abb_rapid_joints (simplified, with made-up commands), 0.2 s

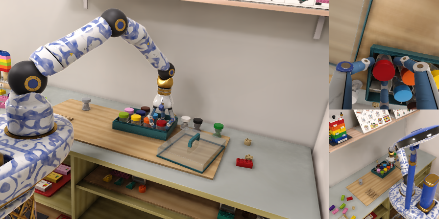R joints 31 53 2 80 -3 48 -103, 538 -278 68, -1 -1 -100, 25 97 -1, 49, tips 0 -33 145, 27 16 145, -28 17 145. Torso joints 577. Base. Camera -629 -697 625, 88 31 -36, 36 -93 10
MoveAbsJ [31.2,52.9,2.1,79.6,-3.2,47.5,-103.4], v10, fine, tool0;
g_MoveTo 48.5;
Set_thumb [0.0,-32.5,145.3];
Set_index [27.5,16.4,145.4];
Set_middle [-27.5,16.8,145.2];
Set_torso [577.3];
Set_base [0.0,0.0,0.0];

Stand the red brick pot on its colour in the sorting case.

MoveAbsJ [31.2,52.1,2.2,79.8,-3.2,48.3,-103.4], v40, fine, tool0;
g_MoveTo 50.2;
Set_thumb [0.0,-34.1,145.3];
Set_index [27.9,16.7,145.3];
Set_middle [-28.0,17.2,145.1];
Set_base [0.2,0.1,0.0];
